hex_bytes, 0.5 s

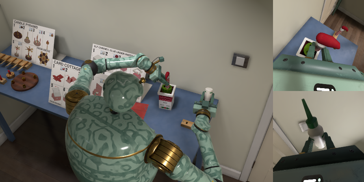R 307 1073 1076, 32 -7 94, -95 0 33, 37. L 111 1147 1275, 69 72 -7, -10 0 -99, 22. Base. Camera 1375, -4 69 72, 100 6 0

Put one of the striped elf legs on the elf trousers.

800800800800800800B8B81F6E987980B7FF7F6E18800800800
